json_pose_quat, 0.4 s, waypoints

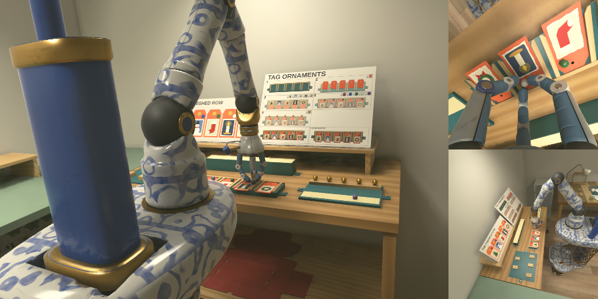R 452 -9 887, 0 0 -100, 87 50 0, 18, tips 0 -17 147, 14 9 147, -16 9 146. Base. Camera -490 -428 1248, 85 47 -24, 46 -88 -9
{"arm": {"position": [0.452, -0.009, 0.887], "rotation": [0.000, -0.500, -0.866, -0.001], "gripper": 0.018, "thumb": [0.000, -0.017, 0.147], "index": [0.014, 0.009, 0.147], "middle": [-0.016, 0.009, 0.146]}, "base": [0.000, 0.000, 0.000]}

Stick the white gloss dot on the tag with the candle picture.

{"arm": {"position": [0.452, -0.009, 0.893], "thumb": [0.000, -0.017, 0.146], "middle": [-0.014, 0.009, 0.146]}}
